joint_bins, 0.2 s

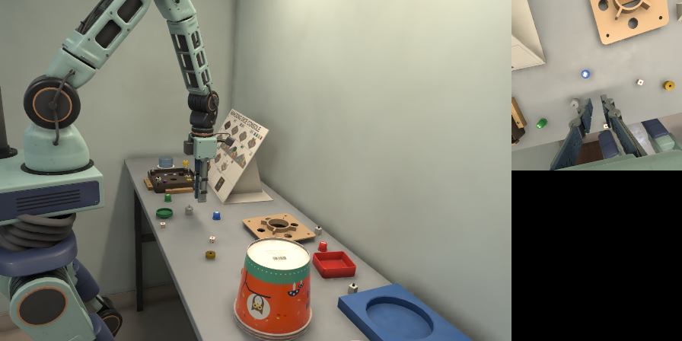R joints 11 32 18 125 -22 26 36, 418 33 98, 0 0 -100, -20 -98 0, 22. Torso joints 417. Base. Camera -129 -946 543, 58 75 -31, 81 -59 7

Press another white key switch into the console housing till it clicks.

128 128 128 128 128 128 128 41 128 127 113 128
